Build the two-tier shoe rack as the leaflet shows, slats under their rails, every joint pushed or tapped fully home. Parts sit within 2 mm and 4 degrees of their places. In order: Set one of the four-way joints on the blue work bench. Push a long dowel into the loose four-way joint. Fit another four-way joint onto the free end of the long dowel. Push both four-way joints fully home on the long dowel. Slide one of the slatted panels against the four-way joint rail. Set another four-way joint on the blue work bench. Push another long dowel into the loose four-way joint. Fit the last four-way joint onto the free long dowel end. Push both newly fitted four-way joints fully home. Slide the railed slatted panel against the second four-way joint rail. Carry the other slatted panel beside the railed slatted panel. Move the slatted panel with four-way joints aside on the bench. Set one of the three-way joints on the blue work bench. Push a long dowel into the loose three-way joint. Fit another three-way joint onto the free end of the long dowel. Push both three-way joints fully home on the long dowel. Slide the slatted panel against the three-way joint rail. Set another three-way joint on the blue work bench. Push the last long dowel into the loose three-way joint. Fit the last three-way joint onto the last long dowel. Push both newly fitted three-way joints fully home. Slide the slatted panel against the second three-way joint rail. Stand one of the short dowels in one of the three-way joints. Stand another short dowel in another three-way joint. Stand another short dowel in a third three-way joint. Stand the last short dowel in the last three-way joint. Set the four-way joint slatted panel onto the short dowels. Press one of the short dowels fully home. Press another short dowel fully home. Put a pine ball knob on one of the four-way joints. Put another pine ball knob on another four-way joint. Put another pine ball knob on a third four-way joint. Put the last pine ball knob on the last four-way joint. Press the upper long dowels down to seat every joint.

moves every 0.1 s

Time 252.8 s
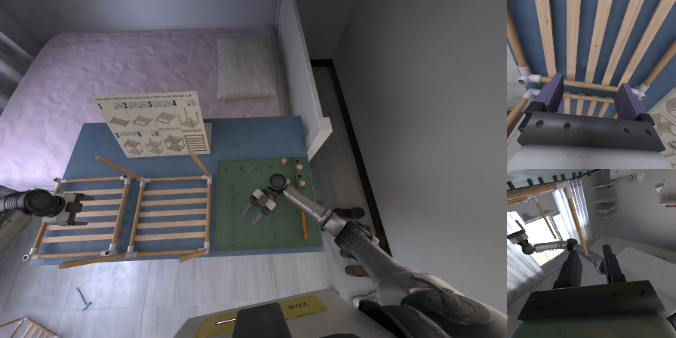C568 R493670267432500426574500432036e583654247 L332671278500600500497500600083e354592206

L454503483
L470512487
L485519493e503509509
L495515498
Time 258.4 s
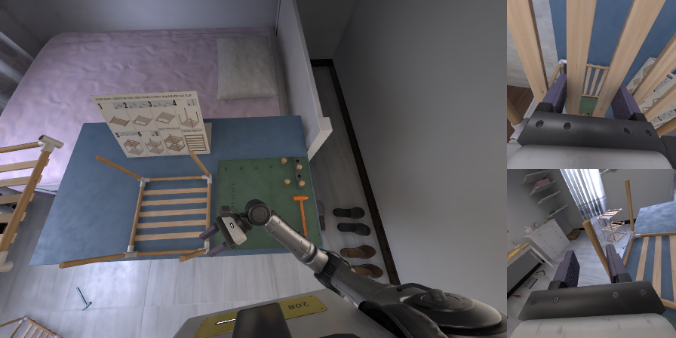C568 R461638245414500448449515585045e563661221 L320616273520598499498501600070e351574201

R487496492515502509500 L516458500501500497500
L523462500500500496500
L533470501500500496500
L540478501500500496500
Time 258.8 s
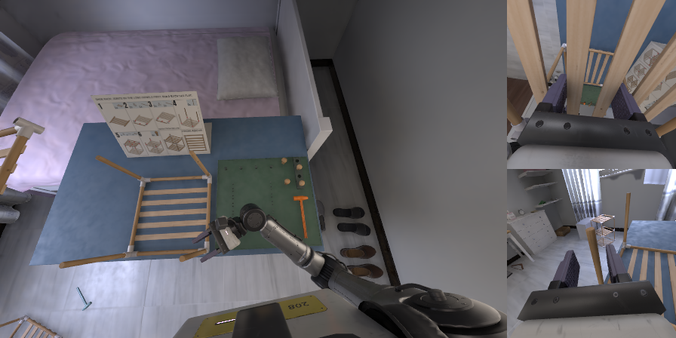C568 R458637243413500450450500587045e561661220 L330600272524597500498501600070e351570199

L543487500500501496500
L545494500501501496500
L547498501501500496500
L547499501501500496500
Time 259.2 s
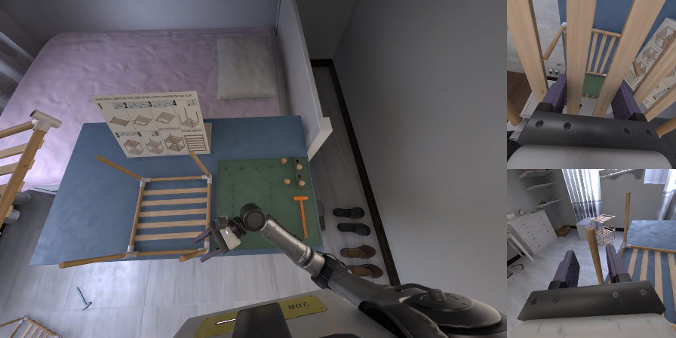C568 R458637243413500450450500587045e561661220 L349596272529596500498501600070e351565193

L547499501500501496500
L547499501500501495500
L547500501501500495500
L547500500501500496500
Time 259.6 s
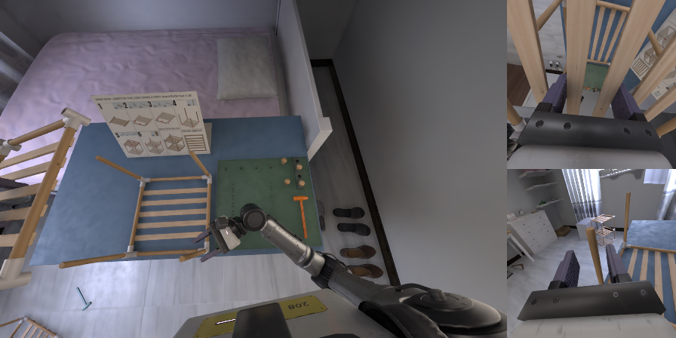C568 R458637243413500450450500587045e561661220 L369596272535594500499501600070e351562191

L547499500501500496500
L547499501501500496500
L547500502501501496500
L547500501500501495500
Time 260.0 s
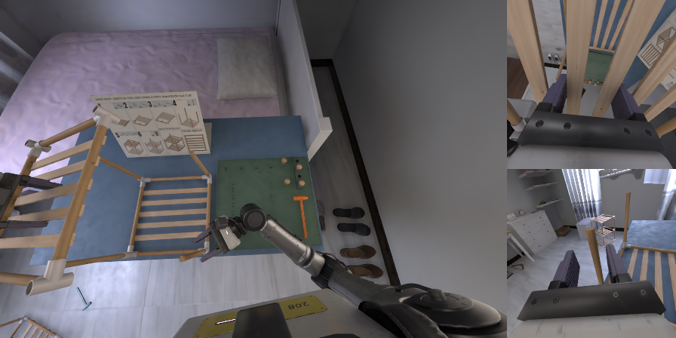C568 R458637243413500450450500587045e561661220 L389596271539592500499500600070e351564193

L545501501500500495500
L540505501501500496500
L526515501501501497500
L511522501
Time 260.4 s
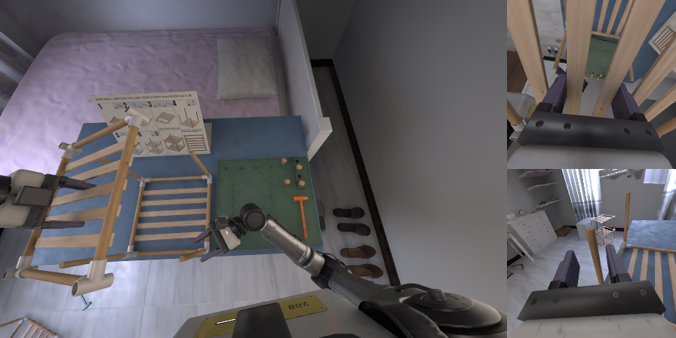C568 R458637243413500450450500587045e561661220 L405599271544590500500501600070e351570198

L501516501
L499506500
hold
hold
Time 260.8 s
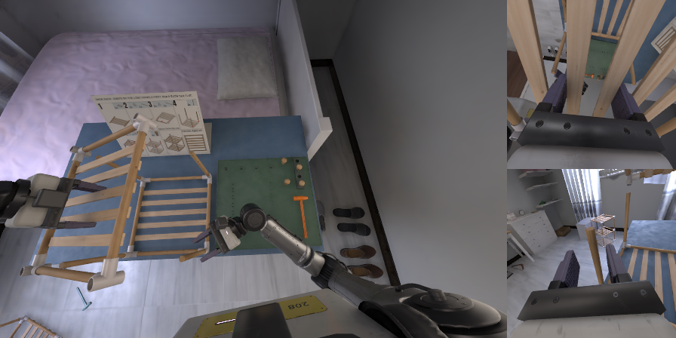C568 R458637243413500450450500587045e561661220 L406603271545589500500501600070e351570197

hold
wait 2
L499509501
L499517501
L499514500
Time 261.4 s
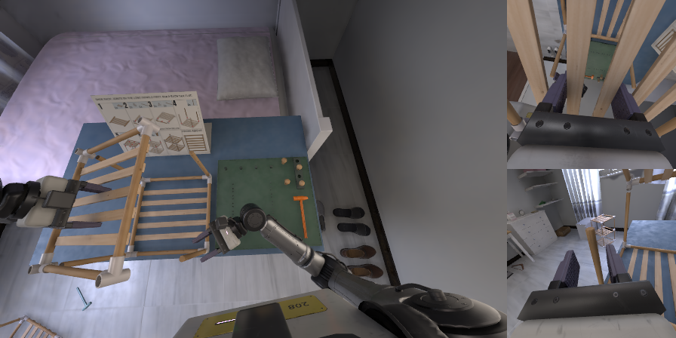C568 R458637243413500450450500587045e561661220 L406608271545589500500501600070e351570197

L499506500
hold
hold
L502499499
